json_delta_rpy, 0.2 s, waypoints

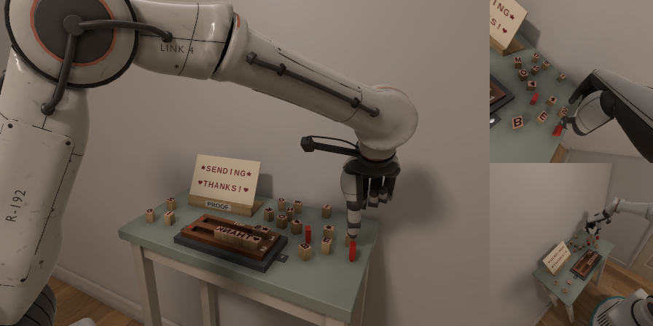R 679 -71 881, 0 0 -100, 84 54 0, 22, tips 21 36 177, 22 97 178, 9 62 106, -14 57 94, -30 55 84. Base. Camera 115 -397 1238, 60 73 -33, 77 -64 -3

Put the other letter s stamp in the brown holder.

{"arm": {"position": {"x": 0.0, "y": 0.0, "z": -2.0}, "rotation": {"roll": -0.2, "pitch": -0.4, "yaw": -0.1}, "thumb": {"thumb_x": 0.1, "thumb_y": -0.1, "thumb_z": 0.0}, "index": {"index_x": -0.2, "index_y": -0.6, "index_z": -0.1}, "middle": {"middle_x": -0.2, "middle_y": -0.5, "middle_z": -0.3}, "ring": {"ring_x": -0.1, "ring_y": 0.2, "ring_z": -0.8}, "little": {"little_x": -0.4, "little_y": 0.8, "little_z": -0.3}}, "base": {"forward": -0.2, "left": 0.2, "turn_left": 0.0}}
